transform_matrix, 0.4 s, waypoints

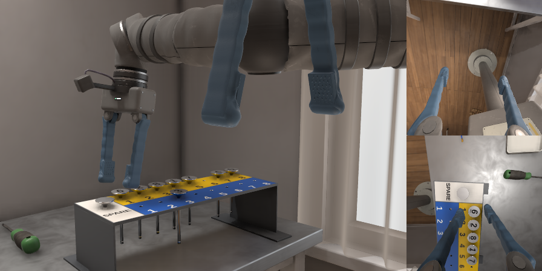R 685 -276 149, 6 18 -98, 95 -31 0, 50. L 338 43 308, 0 0 -100, -48 -88 0, 124. Camera 270 425 336, 34 -93 -14, -94 -34 0
right matrix: 0.304 0.951 0.060 0.685 0.933 -0.310 0.183 -0.276 0.193 0.000 -0.981 0.149; gripper: 0.050
left matrix: 0.877 -0.480 -0.001 0.338 -0.480 -0.877 -0.001 0.043 0.000 0.002 -1.000 0.308; gripper: 0.124

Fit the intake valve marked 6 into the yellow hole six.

right matrix: 0.304 0.951 0.059 0.684 0.933 -0.310 0.185 -0.276 0.194 -0.001 -0.981 0.132
